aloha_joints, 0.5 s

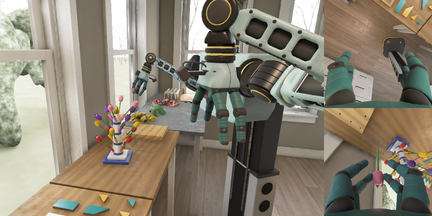R joints 133 130 -101 104 -98 95 58, 287 -609 344, 44 4 -90, -13 99 -2, 40, tips 19 -28 131, 19 28 131, -19 19 132, -19 -18 131. L joints 127 91 -93 133 -67 114 -44, 296 331 447, 0 0 -100, 0 -100 0, 112, tips 19 66 131, 19 -66 131, -19 -66 131, -19 66 131. Torso joints 812. Base. Camera 537 721 604, -29 -92 -26, -96 30 1
[2.210, 1.591, -1.631, 2.313, -1.164, 1.998, -0.760, 1.00, 0.019, 0.066, 0.131, 0.019, -0.066, 0.131, -0.019, -0.066, 0.131, -0.019, 0.066, 0.131, 2.314, 2.267, -1.768, 1.821, -1.706, 1.660, 1.019, 0.36, 0.019, -0.028, 0.131, 0.019, 0.028, 0.131, -0.019, 0.019, 0.132, -0.019, -0.018, 0.131, 0.812, 0.000, 0.000, 0.000]

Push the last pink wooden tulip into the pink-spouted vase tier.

[2.211, 1.590, -1.630, 2.311, -1.163, 1.998, -0.761, 1.00, 0.019, 0.066, 0.131, 0.019, -0.066, 0.131, -0.019, -0.066, 0.131, -0.019, 0.066, 0.131, 2.248, 1.857, -1.696, 1.884, -1.548, 1.888, 1.667, 0.36, 0.018, -0.028, 0.131, 0.019, 0.029, 0.131, -0.019, 0.004, 0.127, -0.019, -0.003, 0.126, 0.811, 0.000, 0.000, 0.000]
